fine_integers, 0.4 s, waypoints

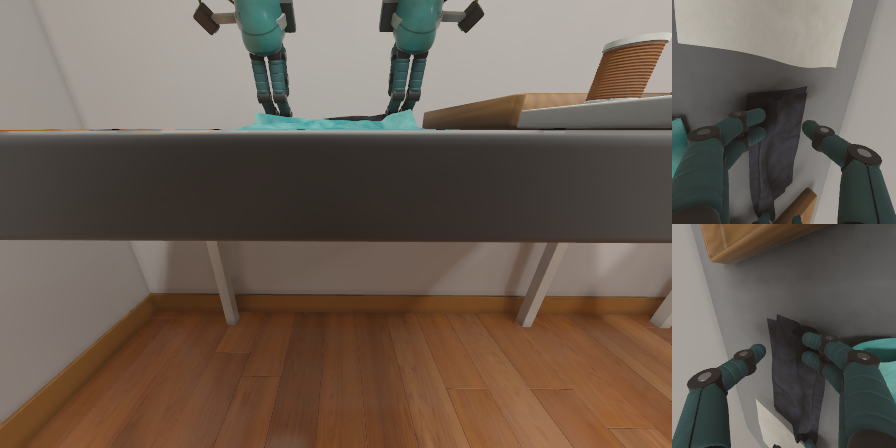R 630 -105 51, 66 -1 -75, -75 0 -66, 40, tips 0 -29 145, 12 28 146, -12 28 146. L 625 96 49, 67 -1 -74, 74 0 67, 40, tips 0 29 145, 12 -28 146, -12 -28 146. Base. Head 0 23. Camera 176 0 1, 92 0 -39, 0 -100 0
63014,-10470,5121,-17969,18049,-6864,3964,0,-2896,14549,1152,2790,14649,-1151,2766,14619,62476,9555,4898,17888,17875,6810,3989,0,2874,14494,1151,-2830,14630,-1151,-2820,14639,0,0,0,16,4003

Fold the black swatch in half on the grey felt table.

61722,-10464,9390,-20319,20384,-3579,4015,0,-2907,14545,1152,2756,14592,-1151,2772,14610,60930,9492,9091,20389,20224,3452,4028,0,2863,14498,1152,-2817,14610,-1151,-2832,14633,14,-5,0,11,4000
